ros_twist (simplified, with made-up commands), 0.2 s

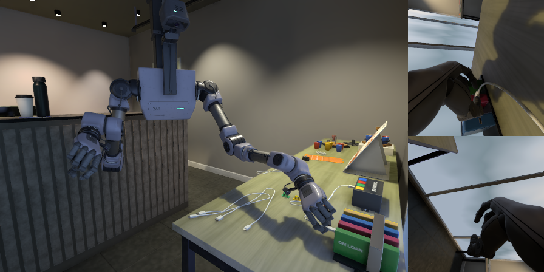R 509 -346 1029, 46 -50 -73, 84 51 18, 16, tips 16 25 108, 23 68 109, 5 44 74, -11 40 66, -27 38 59. L 735 354 861, 63 37 -68, -58 81 -9, 8, tips 15 -30 109, 22 -62 109, 5 -43 74, -11 -40 66, -27 -38 60. Base. Camera 1140 -195 1239, -93 33 -16, 34 94 0

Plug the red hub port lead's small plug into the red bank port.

right_twist: {linear: {x: 0.000, y: 0.000, z: 0.000}, angular: {x: 0.00, y: 0.00, z: 0.00}}
right_gripper: {position: 0.015}
right_thumb: {thumb_x: 0.000, thumb_y: 0.000, thumb_z: 0.000}
right_index: {index_x: 0.000, index_y: 0.000, index_z: 0.000}
right_middle: {middle_x: 0.000, middle_y: 0.000, middle_z: 0.000}
right_ring: {ring_x: 0.000, ring_y: 0.000, ring_z: 0.000}
right_little: {little_x: 0.000, little_y: 0.000, little_z: 0.000}
left_twist: {linear: {x: -0.041, y: -0.017, z: 0.000}, angular: {x: -0.11, y: -0.04, z: 0.04}}
left_gripper: {position: 0.008}
left_thumb: {thumb_x: 0.000, thumb_y: 0.000, thumb_z: 0.000}
left_index: {index_x: 0.000, index_y: 0.000, index_z: 0.000}
left_middle: {middle_x: 0.000, middle_y: 0.000, middle_z: 0.000}
left_ring: {ring_x: 0.000, ring_y: 0.000, ring_z: 0.000}
left_little: {little_x: 0.000, little_y: 0.000, little_z: 0.000}
cmd_vel: {linear: {x: 0.000, y: 0.000}, angular: {z: 0.00}}
